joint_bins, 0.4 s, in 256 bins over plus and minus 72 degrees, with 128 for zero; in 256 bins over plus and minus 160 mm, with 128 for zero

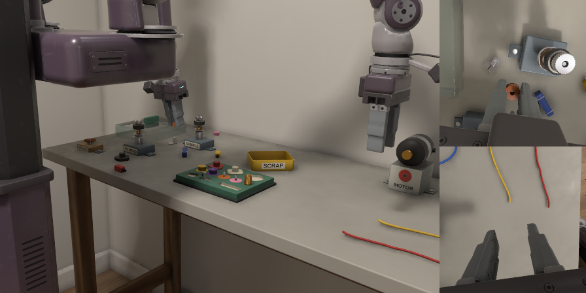R joints 56 58 -11 107 0 26 -145, 296 -543 159, 0 0 -100, -100 2 0, 40. L joints -15 44 31 101 4 -8 9, 423 96 79, 20 -4 -98, -2 -100 4, 19. Torso joints 819. Base. Camera -479 -793 356, 75 60 -27, 63 -78 2

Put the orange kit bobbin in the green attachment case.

128 128 128 128 128 128 128 109 102 128 124 138 123 124 158 0 128 128 128 128
